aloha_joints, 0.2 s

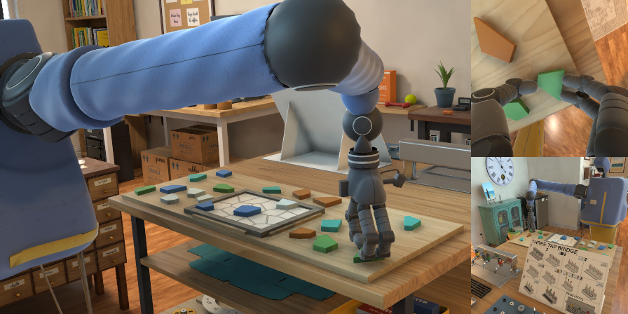R joints 129 75 -136 120 -79 4 -111, 567 -541 866, -1 -2 -100, -46 -89 2, 39, tips 0 -32 159, 15 30 160, -15 30 160. Torso joints 617. Camera -273 -1321 1341, 55 80 -23, 81 -58 -6
[2.253, 1.301, -2.375, 2.093, -1.384, 0.062, -1.936, 0.26, 0.000, -0.032, 0.159, 0.015, 0.030, 0.160, -0.015, 0.030, 0.160, 0.617]

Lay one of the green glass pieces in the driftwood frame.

[2.261, 1.301, -2.368, 2.094, -1.395, 0.071, -1.934, 0.16, 0.000, -0.029, 0.158, 0.015, 0.027, 0.159, -0.015, 0.027, 0.159, 0.617]
